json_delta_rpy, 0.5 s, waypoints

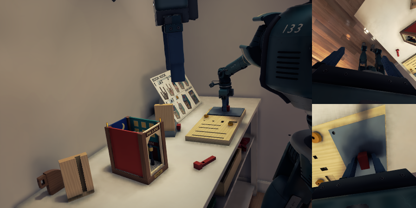R 49 -772 52, 0 0 -100, -49 -87 0, 44. L 403 205 470, 0 0 -100, 0 -100 0, 110. Base. Camera 437 653 540, 1 -96 -28, -99 2 -11

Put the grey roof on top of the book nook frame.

{"right": {"position": {"x": 0.3, "y": 0.1, "z": 0.1}, "rotation": {"roll": 0.0, "pitch": 0.0, "yaw": -0.5}, "grip": 0.04}, "left": {"position": {"x": 0.0, "y": 0.0, "z": -0.1}}}
